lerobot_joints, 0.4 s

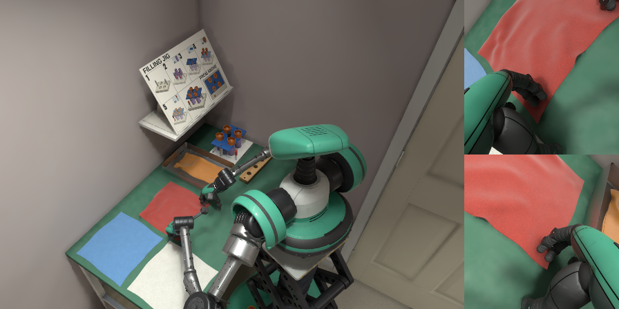R joints 77 7 -92 98 44 -79 75, 398 143 22, -18 -3 -98, 92 34 -18, 62, tips 15 8 125, 24 88 125, 6 83 125, -10 40 66, -21 39 59. L joints -42 58 31 137 49 -65 29, 331 335 22, -18 -4 -98, -98 -1 18, 61, tips 15 -9 124, 24 -85 125, 6 -84 125, -10 -40 66, -22 -39 60. Torso joints 240. Base. Camera -395 659 1273, 56 -44 -70, -61 -79 1
{"right_j1.pos": 77.0, "right_j2.pos": 7.1, "right_j3.pos": -92.4, "right_j4.pos": 97.6, "right_j5.pos": 44.2, "right_j6.pos": -78.5, "right_j7.pos": 75.1, "right_grip.pos": 65, "right_thumb_x.pos": 14.7, "right_thumb_y.pos": 8.3, "right_thumb_z.pos": 124.5, "right_index_x.pos": 24.2, "right_index_y.pos": 88.5, "right_index_z.pos": 125.2, "right_middle_x.pos": 5.9, "right_middle_y.pos": 82.7, "right_middle_z.pos": 125.0, "right_ring_x.pos": -9.7, "right_ring_y.pos": 40.5, "right_ring_z.pos": 65.8, "right_little_x.pos": -21.0, "right_little_y.pos": 39.1, "right_little_z.pos": 59.2, "left_j1.pos": -42.1, "left_j2.pos": 57.8, "left_j3.pos": 31.0, "left_j4.pos": 137.0, "left_j5.pos": 49.0, "left_j6.pos": -65.2, "left_j7.pos": 29.2, "left_grip.pos": 63, "left_thumb_x.pos": 15.0, "left_thumb_y.pos": -8.8, "left_thumb_z.pos": 124.1, "left_index_x.pos": 23.9, "left_index_y.pos": -85.1, "left_index_z.pos": 125.2, "left_middle_x.pos": 6.2, "left_middle_y.pos": -83.8, "left_middle_z.pos": 125.5, "left_ring_x.pos": -10.3, "left_ring_y.pos": -40.1, "left_ring_z.pos": 66.3, "left_little_x.pos": -21.6, "left_little_y.pos": -38.8, "left_little_z.pos": 60.0, "t1.pos": 240.2, "forward.pos": 0.0, "left.pos": 0.0, "turn_left.pos": 0.0}

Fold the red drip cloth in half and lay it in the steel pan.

{"right_j1.pos": 77.0, "right_j2.pos": 8.3, "right_j3.pos": -92.8, "right_j4.pos": 100.0, "right_j5.pos": 44.6, "right_j6.pos": -79.7, "right_j7.pos": 76.3, "right_grip.pos": 63, "right_thumb_x.pos": 14.8, "right_thumb_y.pos": 8.4, "right_thumb_z.pos": 124.6, "right_index_x.pos": 23.2, "right_index_y.pos": 82.5, "right_index_z.pos": 125.2, "right_middle_x.pos": 5.8, "right_middle_y.pos": 85.2, "right_middle_z.pos": 125.7, "right_ring_x.pos": -9.8, "right_ring_y.pos": 40.5, "right_ring_z.pos": 65.8, "right_little_x.pos": -21.6, "right_little_y.pos": 38.9, "right_little_z.pos": 59.3, "left_j1.pos": -43.6, "left_j2.pos": 56.5, "left_j3.pos": 31.4, "left_j4.pos": 139.1, "left_j5.pos": 47.9, "left_j6.pos": -66.4, "left_j7.pos": 29.7, "left_grip.pos": 62, "left_thumb_x.pos": 15.1, "left_thumb_y.pos": -8.9, "left_thumb_z.pos": 124.1, "left_index_x.pos": 23.9, "left_index_y.pos": -84.4, "left_index_z.pos": 125.2, "left_middle_x.pos": 6.6, "left_middle_y.pos": -82.0, "left_middle_z.pos": 125.9, "left_ring_x.pos": -10.4, "left_ring_y.pos": -40.0, "left_ring_z.pos": 65.6, "left_little_x.pos": -21.3, "left_little_y.pos": -38.7, "left_little_z.pos": 60.1, "t1.pos": 239.9, "forward.pos": 0.0, "left.pos": 0.1, "turn_left.pos": 0.0}
